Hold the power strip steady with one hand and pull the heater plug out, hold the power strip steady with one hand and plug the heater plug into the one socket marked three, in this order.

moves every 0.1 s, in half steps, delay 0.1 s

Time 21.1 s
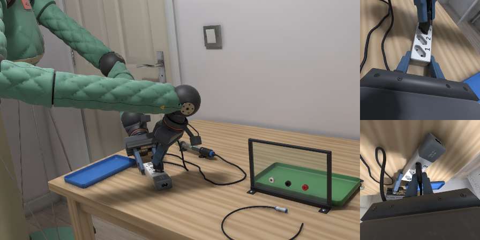C516 R472608530454586523456501410013e376525500 L466620546527555421405500468045e418554708

R497508501
R497510501
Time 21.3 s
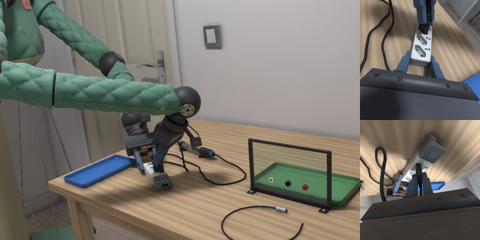C516 R472609530454586524456501410013e376526500 L466620546527555421405500468045e418554707

R497514501
R497514501
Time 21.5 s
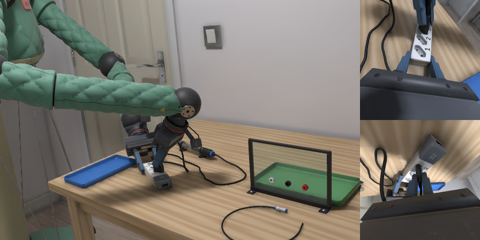C516 R472610530454586524456501410013e376527501 L466620546527555421405500468045e418554707

R496516502
R496516502
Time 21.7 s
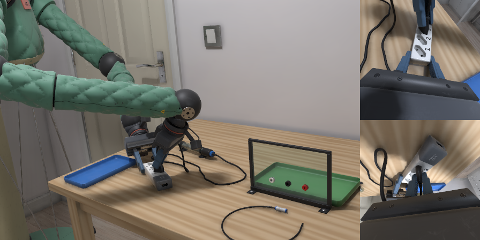C516 R472611530454585524456501410013e376527501 L466620546527555421405500468045e418555707

R494520501
R493524503
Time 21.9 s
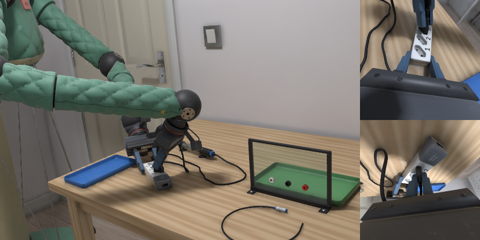C516 R472611530454585524456501410013e376528501 L466620546527555421405500468045e418554707

R493524503
R497496501500500500500 L499496502
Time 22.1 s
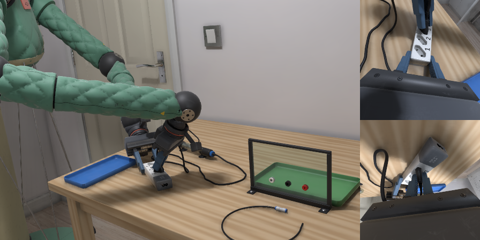C516 R472612530454586524456501410013e376528502 L466620546527555421405500468045e418554707

hold
R499498502498500499500
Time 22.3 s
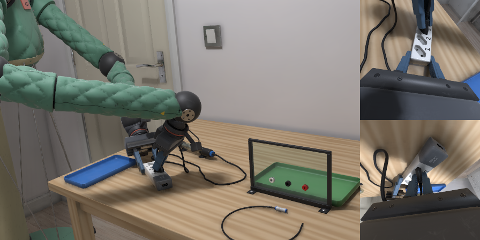C516 R472612530454586524456502410013e376528502 L466620546527555421405500468045e418554707

hold
hold
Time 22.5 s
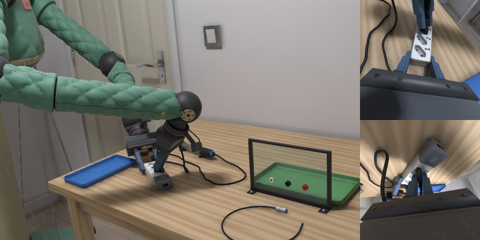C516 R472612530454586524456501410013e376528501 L466620546527555421405500468045e418554707

hold
R496494502
R496492502
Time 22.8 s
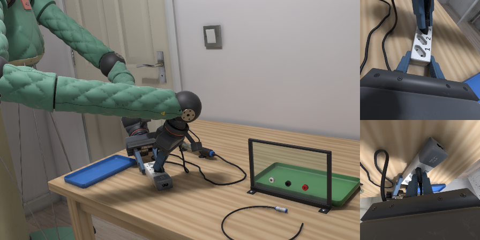C516 R472612530454586524456501410013e376528501 L466620546527555421405500468045e418554707

hold
hold
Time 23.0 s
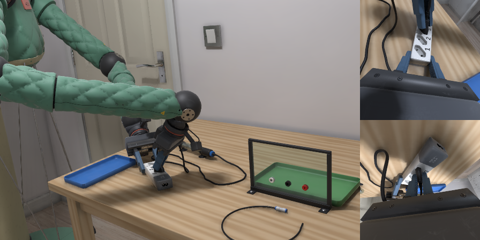C516 R472612530455586524456501410013e376527501 L466620546527555421405500468045e418554708

hold
R497494501499500502540
R497494501499500502540
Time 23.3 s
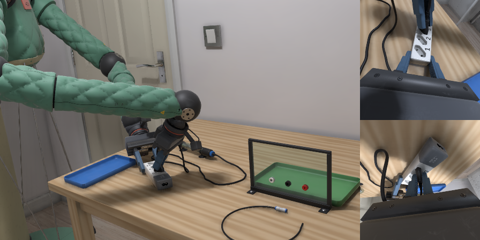C516 R472612530455586523456501410013e376527501 L466620546527555421405500468045e418554708

R497494501500500500540
R496496502500500500540
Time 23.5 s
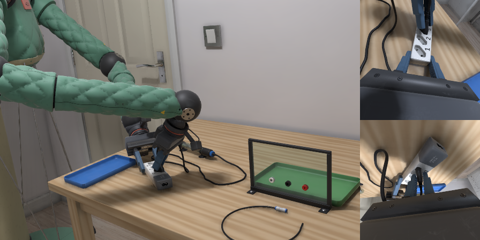C516 R472611530454586523456501410028e376527501 L466620546526555421405500468045e418554708

R496498502500500500526
hold
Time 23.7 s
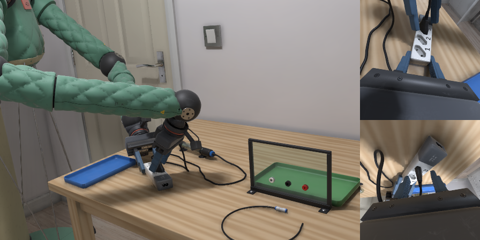C516 R472611530454586523456501410063e376527501 L466620546527555421405500468045e418554708

hold
hold
R498496499499504502500
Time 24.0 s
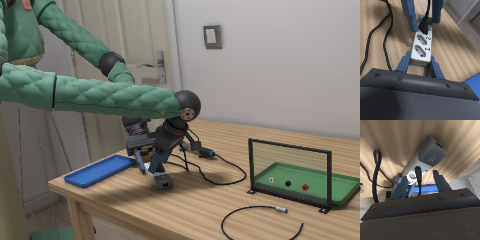C516 R472611530454586524456501410064e376527501 L466620546527555421405500468045e418554708

R499494497497512501500
R500492493498520499500
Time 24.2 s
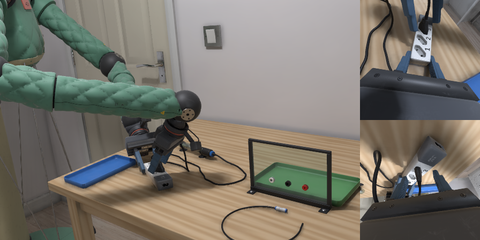C516 R472611530454586524454500411064e376527501 L466620546527555421405500468045e418554708

R499492490500526500500
R500494488500532500500
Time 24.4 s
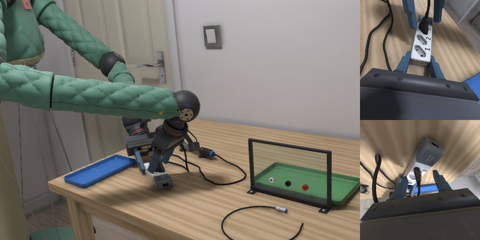C516 R472611529457586528446500416064e375527500 L466620546527555421405500468045e418554707

R503492485498536499500
R501492484498538499500
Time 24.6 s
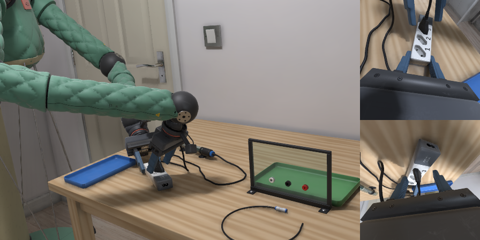C516 R473611527461586533436500423064e373526500 L466620546527555421405500468045e418554707

R503492485500538500500
R503494485500538500500
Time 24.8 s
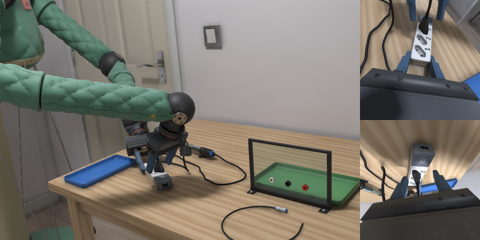C516 R473610525466586538426500433064e371525498 L466620546527555421405500468045e418554707

R504492483498538499500
R504492483498536499500
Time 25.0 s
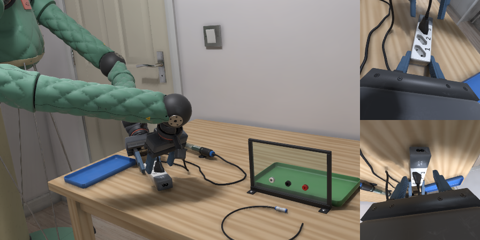C516 R474610524471586542417500444064e368525497 L466620546527555421405500468045e418554708

R503494485500536500500
R502512487499530502500
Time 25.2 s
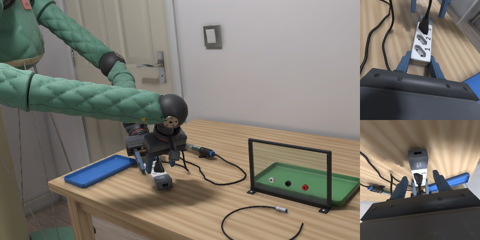C516 R475610522477586545410500456064e366523496 L466620546527555421405500468045e418554708

R500536493500520500500
R498548499
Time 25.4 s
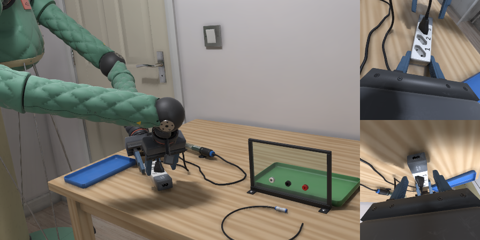C516 R475612520482586547406499465064e364524496 L466620546527555421405500468045e418554708

R497538501498502499500
R497522501
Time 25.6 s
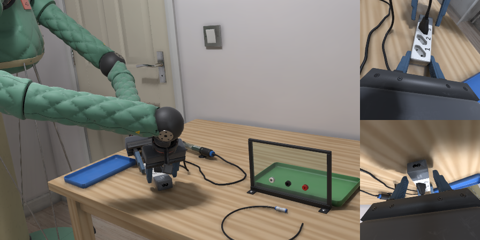C516 R475617520483586548405499467064e364527497 L466620546527555421405500468045e418554707

R497506501
hold
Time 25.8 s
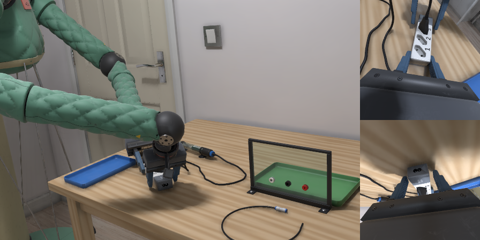C516 R475620520483586547405499468064e364529498 L466620546526555421405500468045e418554708

hold
R497496501500500500460 L496496502500500500530
R497496501500500500460
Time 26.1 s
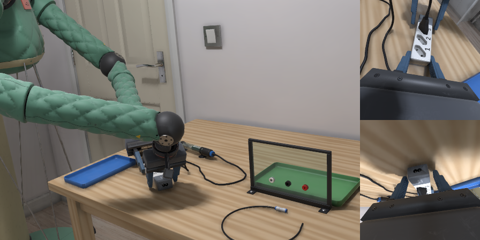C516 R475620520483587547405499467064e364529498 L466620546527555421405500468045e418554707

R497496501500500500460
R497496501500500500460
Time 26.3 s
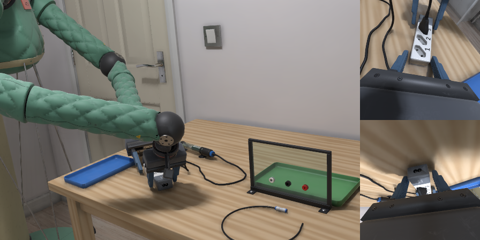C516 R475620520483586547405499467050e364529499 L466620546527555421405500468070e418554708

R496496502500500500490
R496496502500500500490
R497496501500500500490
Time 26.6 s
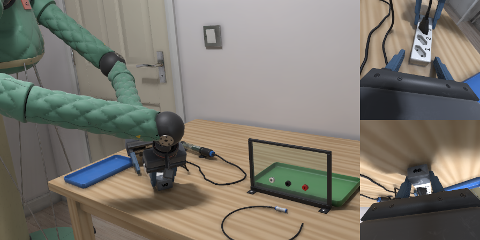C516 R475620520483586547405499467045e364529498 L466620546527555421405500468075e418554708

L494484506
L493470510
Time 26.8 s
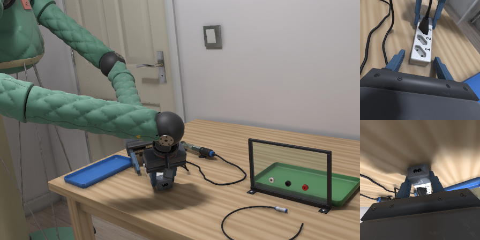C516 R475620520483586547406499467045e364529498 L466620546527555421405500468075e418554708

R499496490500496500500 L492458512
R503496478500492500500 L492454512
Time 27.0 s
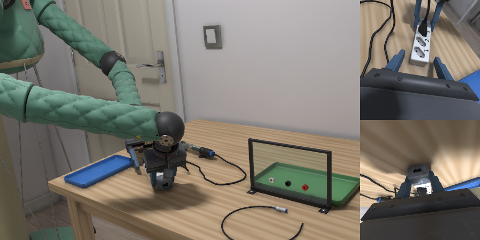C516 R475620520483586547406499467045e364529499 L466616547527555421405500468075e419554709

R506496466500486500500 L493460510
R509496453500480500500 L495472508
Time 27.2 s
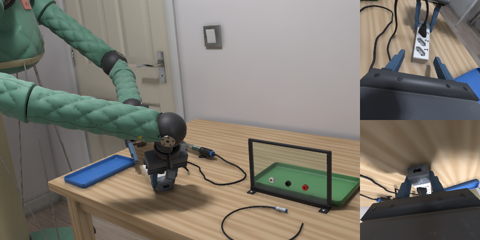C516 R476620517481586547407499463045e366529499 L465611549527555421405500468075e420554712

R512496446500476500500 L497484505
R511496443500476500500
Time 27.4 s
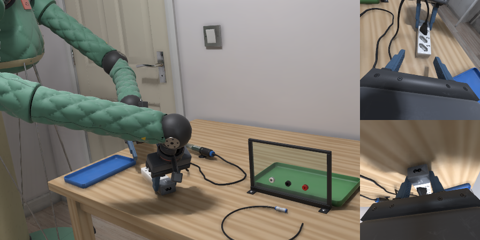C516 R477620511477586545410499455045e369529500 L465609549527555421405500468075e420553713

R511496443500476500500
R511498443498476499500 L496496502
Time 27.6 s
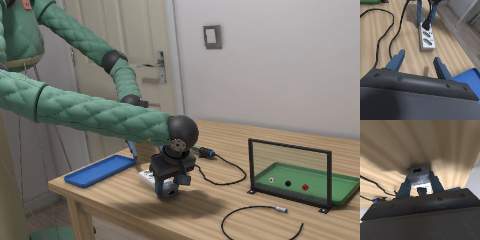C516 R479620504473586543415499448045e373530502 L465609549527555421405500468075e421553714

R509496446498478499500
R507496452500480500500
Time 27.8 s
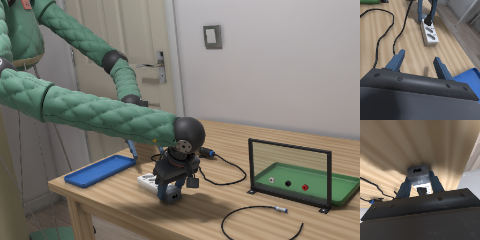C516 R480620498470586540420500440045e378530503 L465609549527555421405500468075e421553714

R506496461500484500500
R504496476500488500500
